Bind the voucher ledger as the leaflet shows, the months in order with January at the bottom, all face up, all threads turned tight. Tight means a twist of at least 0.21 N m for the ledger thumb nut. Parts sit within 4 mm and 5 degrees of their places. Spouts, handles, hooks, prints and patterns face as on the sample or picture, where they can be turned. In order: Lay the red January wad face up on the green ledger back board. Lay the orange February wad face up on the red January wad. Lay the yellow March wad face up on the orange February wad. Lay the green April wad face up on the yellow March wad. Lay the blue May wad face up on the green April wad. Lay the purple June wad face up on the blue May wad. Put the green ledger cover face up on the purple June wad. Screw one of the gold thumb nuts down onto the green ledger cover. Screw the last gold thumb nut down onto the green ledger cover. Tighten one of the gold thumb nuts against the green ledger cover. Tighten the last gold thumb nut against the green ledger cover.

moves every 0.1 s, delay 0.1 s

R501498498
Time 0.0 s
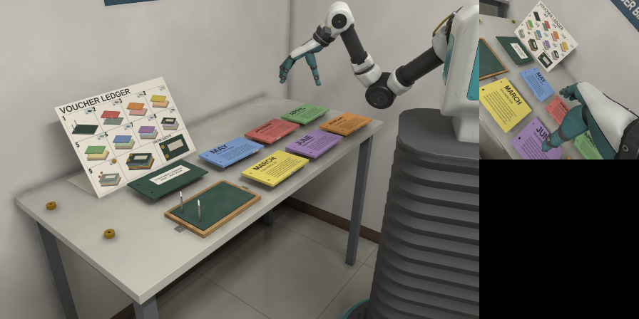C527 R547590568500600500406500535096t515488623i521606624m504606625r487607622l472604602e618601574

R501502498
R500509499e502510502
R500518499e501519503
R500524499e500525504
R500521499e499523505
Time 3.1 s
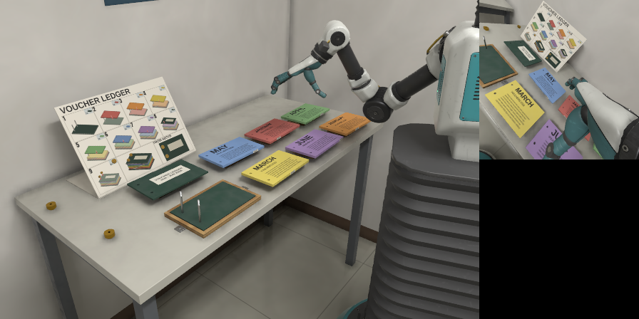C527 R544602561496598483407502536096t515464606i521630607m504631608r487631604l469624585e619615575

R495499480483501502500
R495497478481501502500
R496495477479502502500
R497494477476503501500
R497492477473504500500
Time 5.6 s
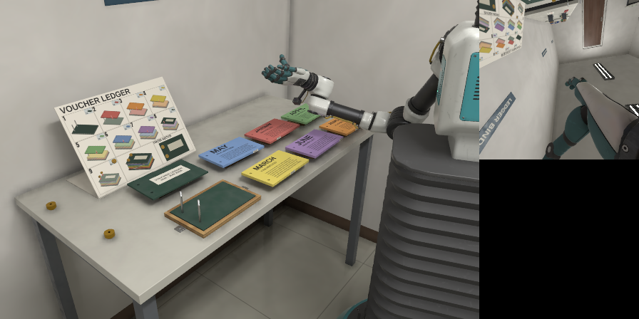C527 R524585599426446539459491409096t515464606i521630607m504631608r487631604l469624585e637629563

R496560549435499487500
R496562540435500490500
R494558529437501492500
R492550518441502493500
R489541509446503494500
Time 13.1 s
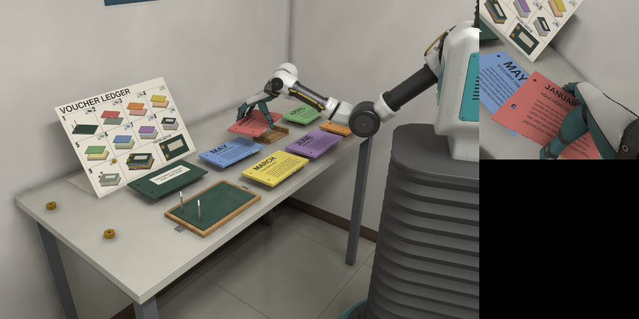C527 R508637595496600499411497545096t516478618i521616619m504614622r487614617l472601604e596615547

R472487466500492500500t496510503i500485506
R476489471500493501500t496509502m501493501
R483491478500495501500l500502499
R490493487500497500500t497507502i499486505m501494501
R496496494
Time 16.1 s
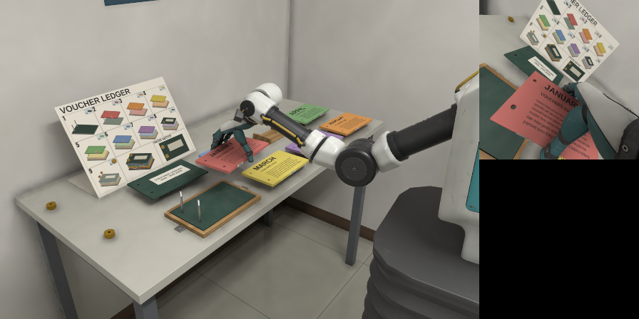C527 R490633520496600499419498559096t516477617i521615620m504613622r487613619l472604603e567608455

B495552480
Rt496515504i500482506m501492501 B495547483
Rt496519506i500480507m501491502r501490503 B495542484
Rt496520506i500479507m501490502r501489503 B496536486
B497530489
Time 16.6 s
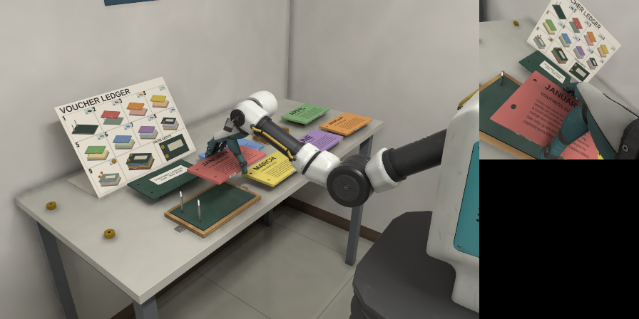C527 R486633505496600499423498564096t515477617i521614620m504613622r488612619l472604603e559608436

Rt496519505i499482506m500492501r500491503 B498524492
Rt496515504i499484505m500494501r500492503 B498518493
Rt496513504i499485505m500495501 B499511496
Rt496510503i500486505r501491503
hold
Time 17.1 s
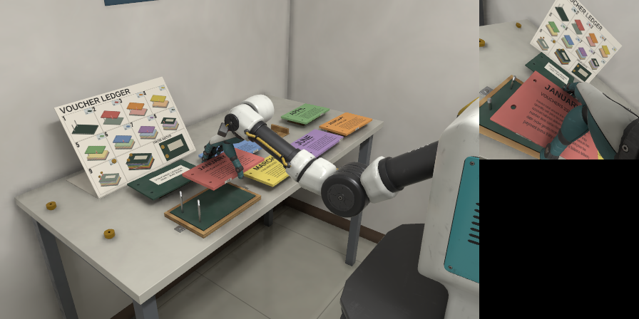C527 R484633501496600499425498566096t515477617i521615620m504613622r488613619l472604603e556608429

hold
hold
hold
hold
Rt496509502
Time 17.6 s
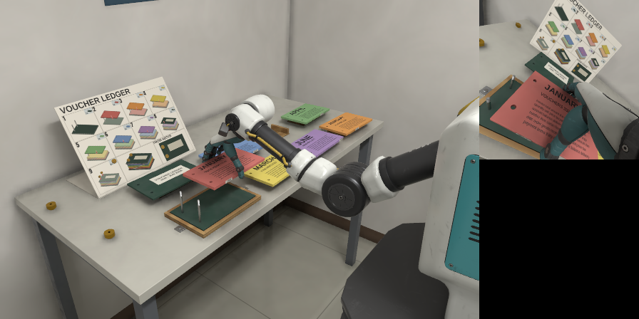C527 R485633501496600499425498566096t515477617i521615620m504613622r488613619l472604603e556608429

hold
hold
Rt496512504i499484506m501493501r500490503
Rt496516505i499481506m501492501
R497499495t496517505r501489503
R492501490500500501500t496516505i499482506r501490503
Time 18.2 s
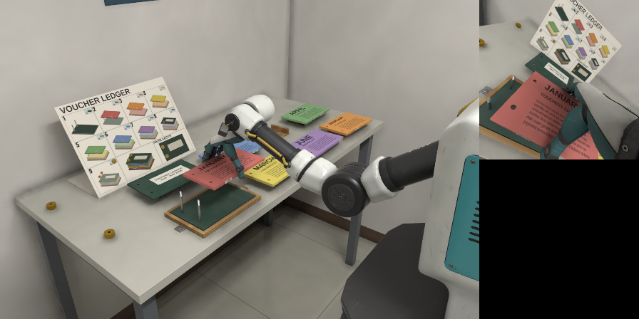C527 R485633501496600499425498566096t515477617i521614620m504613622r487612619l472604603e555608429

R487504484500499501500t496514504i500484505m501494501r501491503
R484506481500499501500
R484507482500499501500t496513504i500485505
R489508486500499501500t496512503m500494501
R494506491r500490503
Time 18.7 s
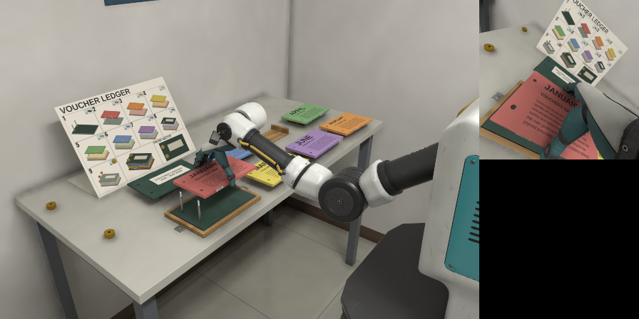C527 R477637494495600499424497565096t515477617i521614620m504613622r488613619l472604603e552609423

R498502496500500501500
Rt496514505i499483506m500493502
Rt496516505i499482506m500492502r501489503
Rt496517505i499481506
Rt497516505i500484506m501494501r501491503
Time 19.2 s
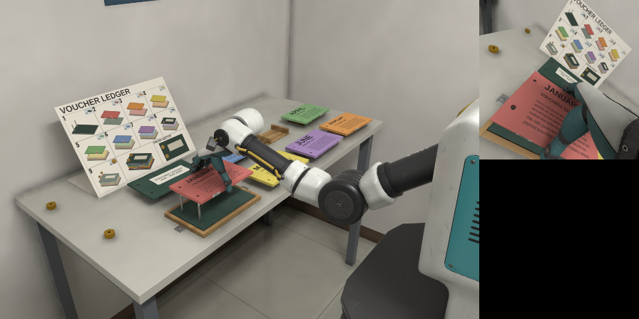C527 R476639492494600499424496565096t515476617i521614620m504612622r487612619l472604603e553609423

Rt496513504i500485505m501495501
Rt496510503i500486505
R500498499t496508502i499487505m500496501
R500499499t497507502r500492503
R500500499i499488504
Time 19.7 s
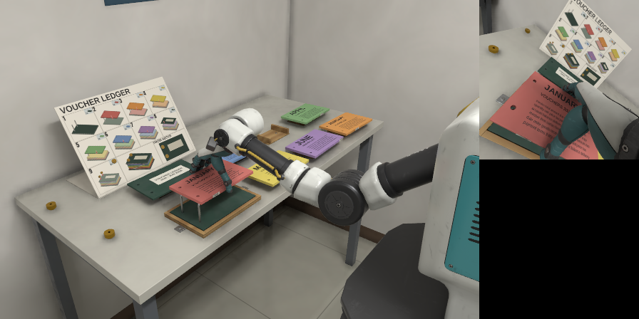C527 R476639492494600499424496565096t515477617i521615620m504613622r488612619l472604603e553609423

R500502498
R501505498t497506501i500488504m501496500r501491503
R501506498t497508502i500487505
R500503499t497511504i500485506m501494501r501490503
Rt497517505i500480506m500491501r501488503
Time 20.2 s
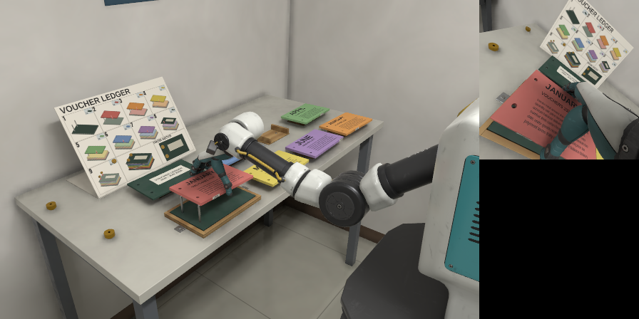C527 R476642492494600498424496565096t516478617i521615620m504614622r487613619l472604603e553610423

Rt496519506i500479507
Rt496517505i500482505m500493501r501490503
Rt496516505i500484505r501491503
Rt496515504m500494501r501492503
Ri500485505r501491503
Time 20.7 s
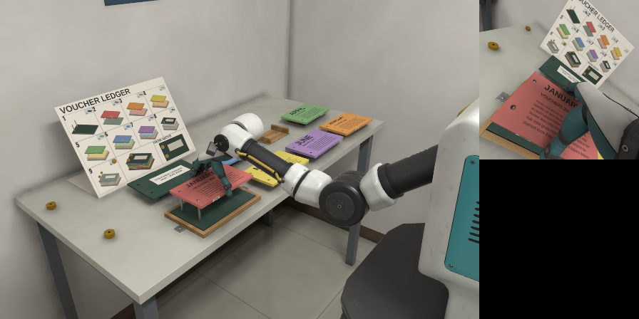C527 R476642493494600499424496565096t515477617i521614620m504612622r488612620l472604603e553610423

R500503499
R501511499t496514504r501489503
R501519499500499500500t496516505i500482506
R500521499500499501500
R500520499
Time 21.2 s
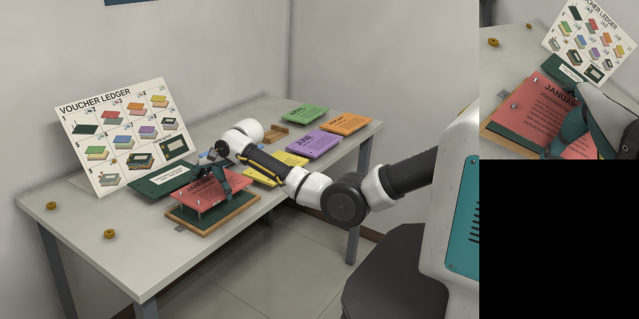C527 R476649493493600498423496564096t515477617i521614620m504613622r488612620l472604603e554611423

R501519499
R501513499t496515504i499484505r501491503
R501505498
R500499498t496513503i500485505
hold
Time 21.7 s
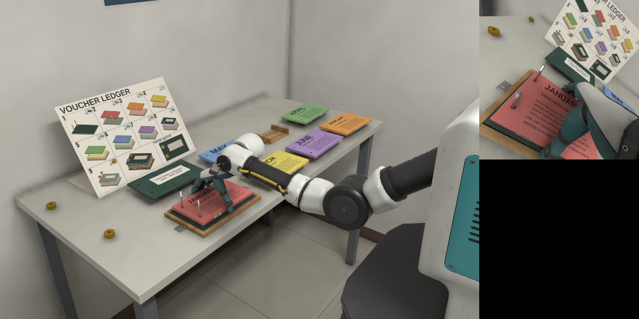C527 R476656493493600498423495564096t515477617i521614620m504613622r488613619l472604603e555612422

R500498499500499500500t496515504i500483506r501489503
Rt496518505i500481506m501492501
Rt496520506i500480507m501491502
Rt501517506i500485505m500493501r500492503
Rt498505502i500495502m500498500r500497501
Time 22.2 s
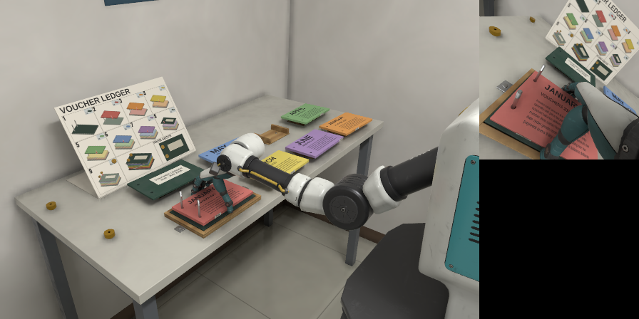C527 R476656493493600498423496563096t516476617i521614620m504612622r488612620l472604603e555612423

Rt500500499i500501499m500502499r500501499l500501500
Rt501498498i500503498m500504498r500504498l500503498
Rt499496497i500504497m500505497r500505497l500504497
Rt498489491i500511490m500513489r500517486l499515488
Rt498493494i500510491m500510491r500512489
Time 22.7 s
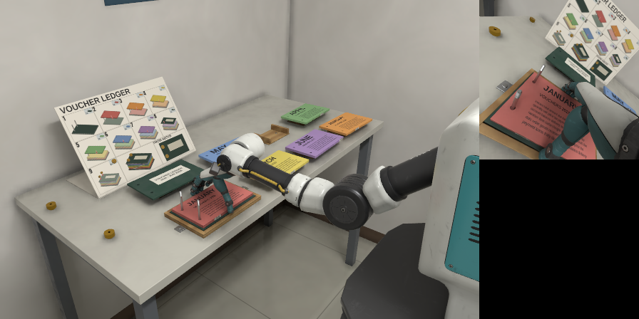C527 R476656493493600498423496563096t516471613i521620616m504620617r487620614l473607600e555612423

Ri500506494m500507494r500506494
R500497498i500501499r500500499
R500488498l499504496
R502477499l499504496
R508468504l499504496
